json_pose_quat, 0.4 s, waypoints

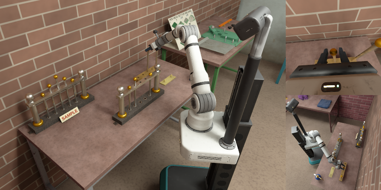R 414 -682 1044, 63 -44 -64, -57 -82 0, 37. Base. Camera 307 1081 1864, 7 -81 -58, -100 -9 1
{"arm": {"position": [0.414, -0.682, 1.044], "rotation": [0.128, 0.865, -0.269, 0.403], "gripper": 0.037}, "base": [0.000, 0.000, 0.000]}

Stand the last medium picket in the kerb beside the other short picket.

{"arm": {"gripper": 0.000}}
